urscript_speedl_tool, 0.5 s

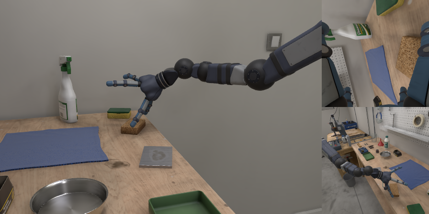R -130 249 1064, -84 50 19, 19 61 -77, 150, tips 0 -113 127, 114 0 129, 0 114 129, -115 0 129. Base. Camera 1241, 0 25 97, 100 0 0

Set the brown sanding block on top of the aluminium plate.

speedl(in_tool([0.042, 0.024, 0.028, -0.01, -0.01, -0.01]), a=5)
rq_move(1)
set_thumb([0.000, 0.021, 0.016])
set_index([-0.023, 0.000, 0.014])
set_middle([0.000, -0.023, 0.014])
set_ring([0.022, 0.000, 0.013])
set_base([0.000, 0.000, 0.000])
